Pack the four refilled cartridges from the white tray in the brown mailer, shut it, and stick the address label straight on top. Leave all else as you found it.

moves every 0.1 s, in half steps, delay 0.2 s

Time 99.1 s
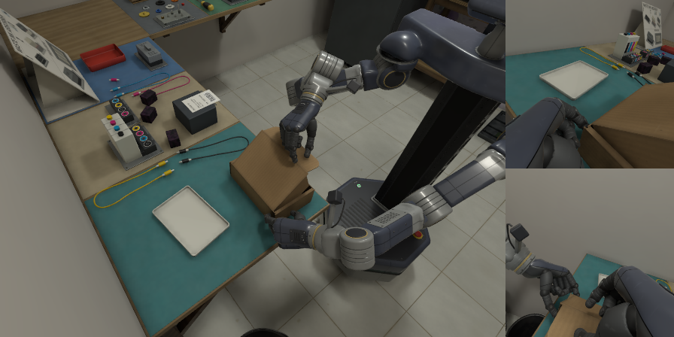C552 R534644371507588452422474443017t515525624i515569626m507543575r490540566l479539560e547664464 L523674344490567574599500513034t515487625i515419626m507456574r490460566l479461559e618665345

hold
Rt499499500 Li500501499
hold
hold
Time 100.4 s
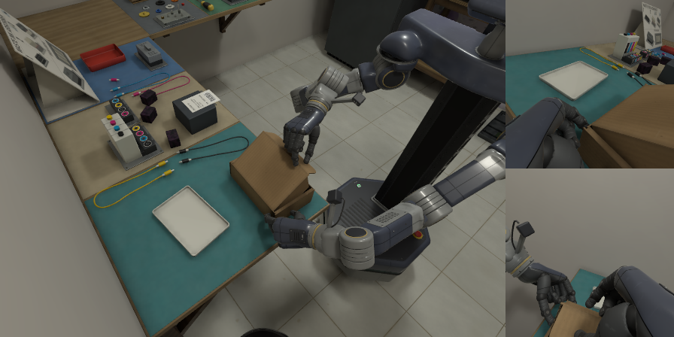C552 R535649371490580441428454449018t514523625i515569626m507543575r490540566l479539560e554675469 L523674344490567574599500513034t515487625i515420626m507456574r490460566l479461559e617664345

R499512496487500516500
R499514496487500516500t500503500
R497516495487502518500
R493520493489502517500t500503500
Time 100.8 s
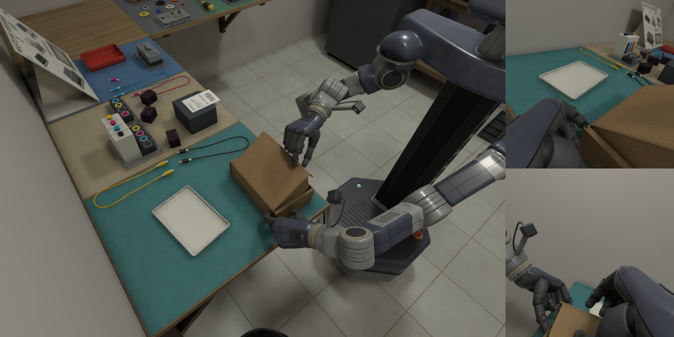C552 R535650370481573434434441453019t515523624i515569626m507543575r490540566l479539560e560684472 L523674344490567574599500513034t515487625i515420626m507456574r490460566l479461559e617664345

R493522493490500515500
R495526495493500509500 L502500500i500502499
R498526498
R504526501500500502500t498501500
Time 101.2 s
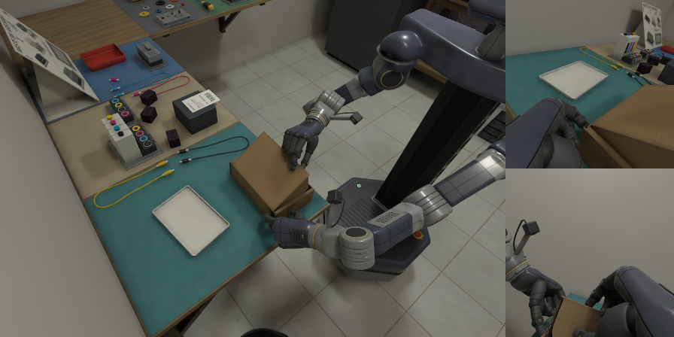C552 R533654369473565429441430459016t516525624i515569626m507543575r490540566l479539560e569693473 L523674344490567574599500513034t515487625i515420626m507456574r490460566l479461559e617664345

R507528505e527516510
R507528509e530516515
R506524515t498497500i500503499e532516515
R505520523t497496500i499504499e532514517 Li500503501
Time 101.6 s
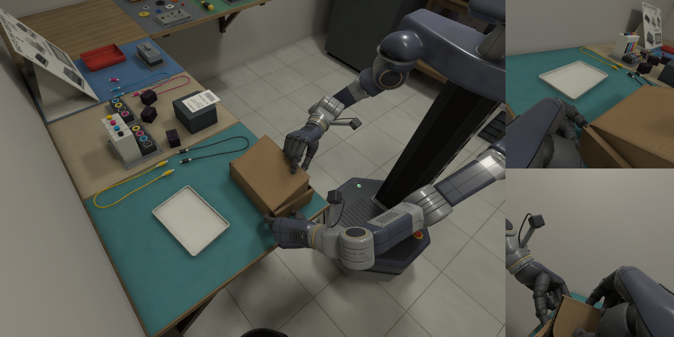C552 R535659370472564428442429459018t516524624i515571626m507543575r490540566l479539560e576697475 L523674344490567574599500513034t515487625i515419625m507456574r490460566l479461559e617664345

R504518527t497496500e532514519
R505522523t499495501e534514515 Li500503501
R504530517t498492501e537516510 Li501503500
R504530511t501498500i501495500e538516506
